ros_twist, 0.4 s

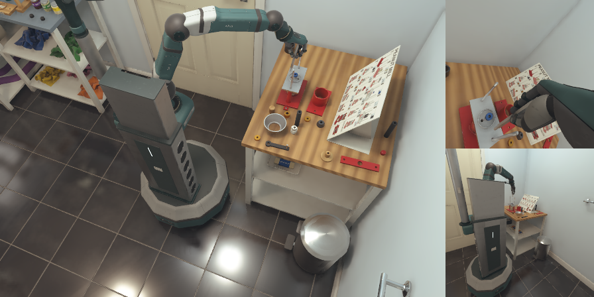R 372 -502 1046, 0 0 -100, 51 -86 0, 0, tips 16 39 124, 25 53 126, 6 53 125. Base. Camera -740 -678 2125, 45 23 -86, 37 -93 -6

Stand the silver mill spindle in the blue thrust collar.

twist: {linear: {x: 0.054, y: -0.023, z: -0.057}, angular: {x: -0.10, y: -0.12, z: 0.00}}
gripper: {position: 0.000}
thumb: {thumb_x: 0.000, thumb_y: 0.000, thumb_z: 0.000}
index: {index_x: 0.000, index_y: 0.000, index_z: 0.000}
middle: {middle_x: 0.000, middle_y: 0.000, middle_z: 0.000}
cmd_vel: {linear: {x: 0.000, y: 0.000}, angular: {z: 0.000}}
